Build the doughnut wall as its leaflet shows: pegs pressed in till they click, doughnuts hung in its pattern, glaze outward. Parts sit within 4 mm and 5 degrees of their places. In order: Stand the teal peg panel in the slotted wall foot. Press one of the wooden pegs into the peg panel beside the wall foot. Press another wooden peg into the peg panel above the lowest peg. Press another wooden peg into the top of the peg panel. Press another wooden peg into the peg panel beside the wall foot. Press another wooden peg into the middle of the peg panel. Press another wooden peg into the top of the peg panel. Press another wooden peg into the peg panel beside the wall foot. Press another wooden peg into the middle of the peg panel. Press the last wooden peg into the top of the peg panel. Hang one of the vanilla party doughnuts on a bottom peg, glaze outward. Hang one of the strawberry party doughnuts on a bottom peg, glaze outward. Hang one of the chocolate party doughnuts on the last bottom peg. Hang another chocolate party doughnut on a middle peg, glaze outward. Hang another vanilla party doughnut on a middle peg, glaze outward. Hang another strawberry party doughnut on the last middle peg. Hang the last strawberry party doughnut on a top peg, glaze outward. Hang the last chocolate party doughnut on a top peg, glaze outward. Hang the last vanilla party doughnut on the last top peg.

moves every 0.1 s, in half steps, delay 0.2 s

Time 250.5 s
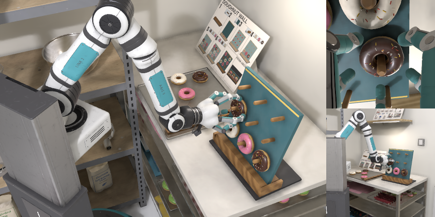C541 R552730515587523543498413550090t500447647i551484647m531542647r468543647l449483646e459621492

R445508563480490522500
R458516591476488527500
R467520599475488525500
R470522602475488525500
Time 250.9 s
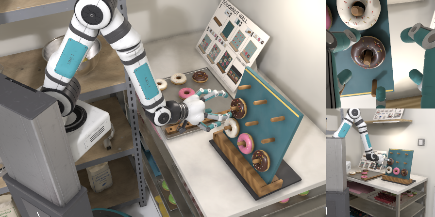C541 R538730519583535544504418557099t500442647i555482647m534546647r466547647l445482647e448614494

R470522602475486525500
R470520602475486525500
R471520604475486525500
R471522604477488526500
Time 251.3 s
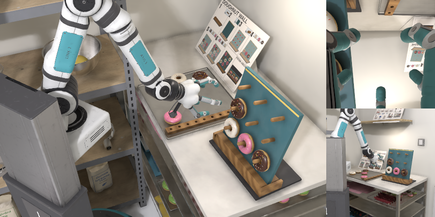C541 R531736541571557542512432572099t500442647i555482647m534546647r466547647l445482647e439611504

R470524602477488526500
R470524602476490524500
R471522604476492524500
R470524605477492526500
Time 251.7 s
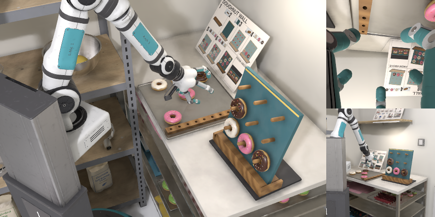C541 R525741563555576536516448584099t500442647i555482647m534546647r466547647l445482647e438611512

R467524604477494526500
R467526604477494526500
R469524603477494526500
R470522602480496526500
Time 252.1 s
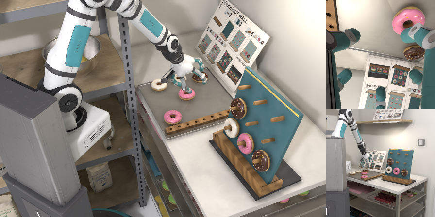C541 R519746585538589524520467592099t500442647i555482647m534546647r466547647l445482647e441616525

R470522602483498527500
R471524599483498527500
R474526596485498526500
R478532582489498522500
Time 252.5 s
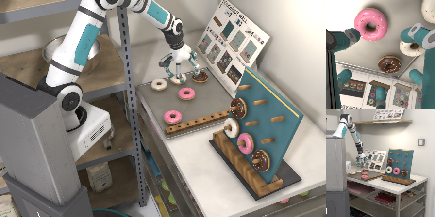C541 R512752607519598510522486597099t500442647i555482647m534546647r466547647l445482647e447627541

R482538564492498515500
R488540538496500509500
R495536516500500504500
R499522503
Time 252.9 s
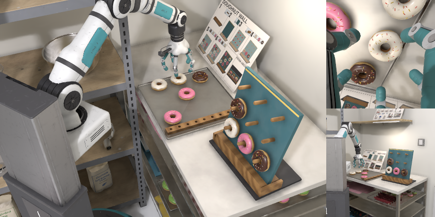C541 R507760625503600500522499598099t500442647i555482647m534546647r466547647l445482647e452644555

hold
R501498497500500500500
hold
hold
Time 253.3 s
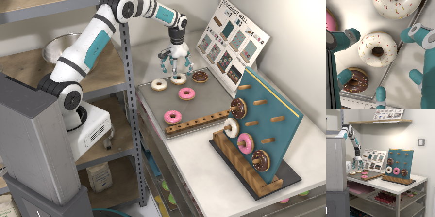C541 R506765628501600500522500598099t500442647i555482647m534546647r466547647l445482647e453648558

hold
hold
R501496497
R503496496
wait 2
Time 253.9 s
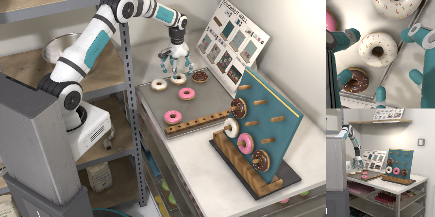C541 R506765628500600500522500598099t500442647i555482647m534546647r466547647l445482647e454649558

hold
R502518495501500502500t500504500i497502500m498497500r502497500l503501500
R502540492t500505500i495502500m497496500r503496500l505502500
R503550494t500505500r503496500
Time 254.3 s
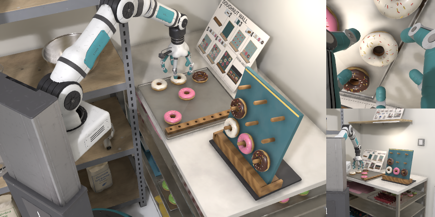C541 R507765627500600500522500598099t500442647i555482647m534546647r466547647l445482647e454648558

R503544496t500505500i495502500m497496500r503496500l505502500
R501534497t500505500i495502500m497496500r503496500l505502500
R500522496t500505500i495502500m497496500r503496500l505502500
R500508496t500506500i495501500m497496500r503496500l506502500
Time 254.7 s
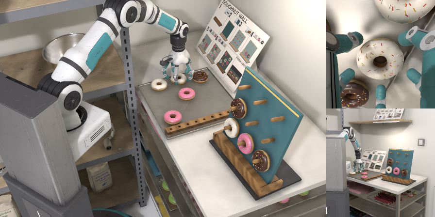C541 R507775627500600500522500598088t500449647i549484647m531542647r470542647l451484647e456654560

Rt500506500i495501500m497496500r503496500l506501500
Rt500506500i495501500m497496500r503496500l506502500
Rt500506500i495502500m497496500r503496500l506502500
Rt500506500i495502500m499499500r503496500l506502500
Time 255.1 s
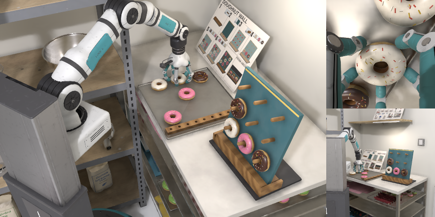C541 R507777626500600500522500598075t500456647i544486647m527537647r473538647l457486647e456655560

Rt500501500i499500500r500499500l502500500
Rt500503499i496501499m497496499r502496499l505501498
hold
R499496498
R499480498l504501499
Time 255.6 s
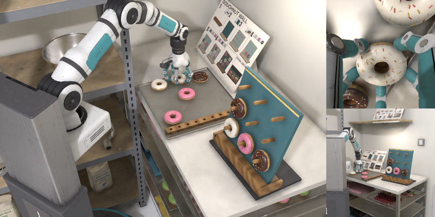C541 R507777626500600500522500598071t500459647i541487647m527537647r475536647l461488647e456655560

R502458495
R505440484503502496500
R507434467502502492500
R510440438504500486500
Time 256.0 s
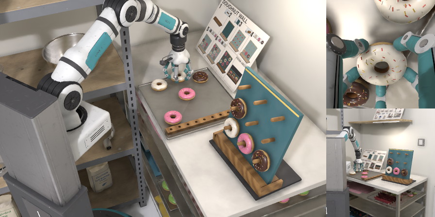C541 R507772626500600500522500598070t500459647i541487647m526536647r475535647l461488647e456653559

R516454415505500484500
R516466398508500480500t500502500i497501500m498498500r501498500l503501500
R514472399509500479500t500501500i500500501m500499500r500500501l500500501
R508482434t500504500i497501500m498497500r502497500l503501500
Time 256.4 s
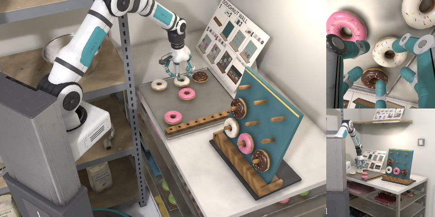C541 R510760612511599504522494597064t500462646i538488646m524533646r476533646l464489646e452637550

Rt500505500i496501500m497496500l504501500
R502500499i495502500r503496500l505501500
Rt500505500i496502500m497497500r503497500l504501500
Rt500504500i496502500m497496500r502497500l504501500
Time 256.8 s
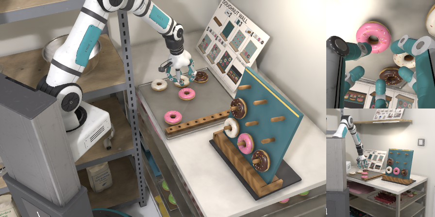C541 R512758601518598507521489597056t500466646i535489646m522530646r478530646l467490646e449628541

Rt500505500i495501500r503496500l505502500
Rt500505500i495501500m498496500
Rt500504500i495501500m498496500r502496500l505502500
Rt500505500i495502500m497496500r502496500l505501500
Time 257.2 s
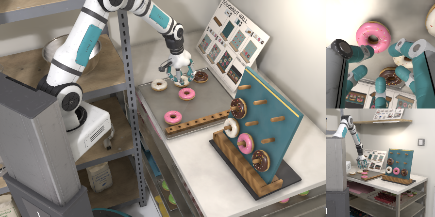C541 R512758601518598507521489597046t500472646i530491647m519526646r481526646l472491647e449628541

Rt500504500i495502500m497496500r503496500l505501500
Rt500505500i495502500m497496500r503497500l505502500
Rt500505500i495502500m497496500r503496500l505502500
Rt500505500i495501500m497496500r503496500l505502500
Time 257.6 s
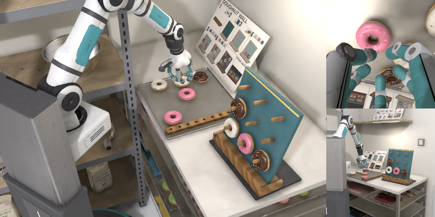C541 R512758601518598507521489597035t500477646i524492647m516522646r484522646l478492647e449628541

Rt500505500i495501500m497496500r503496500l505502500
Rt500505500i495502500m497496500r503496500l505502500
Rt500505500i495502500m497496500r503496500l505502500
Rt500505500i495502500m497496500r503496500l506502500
